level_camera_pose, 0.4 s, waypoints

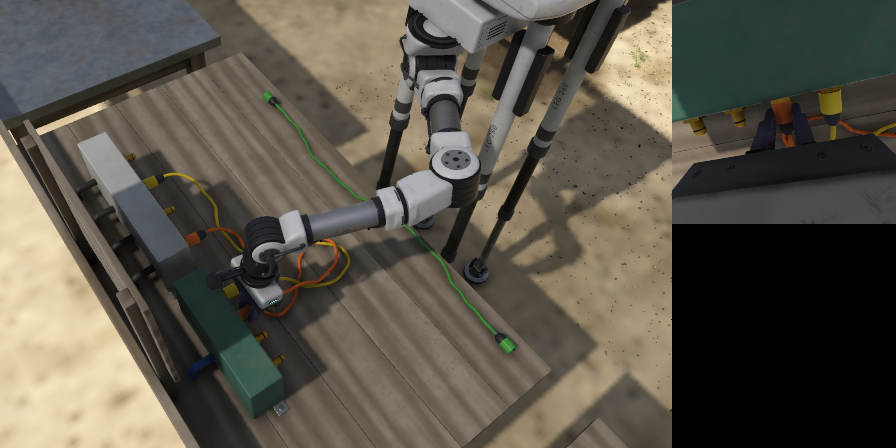R -107 1063 530, -18 98 -12, -61 -1 80, 22. Base. Camera 1133, 5 82 58, 100 -6 0
R473766383482598488439499580022 B500500500

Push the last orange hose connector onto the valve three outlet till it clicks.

R474766383479597486440498580000 B501500500
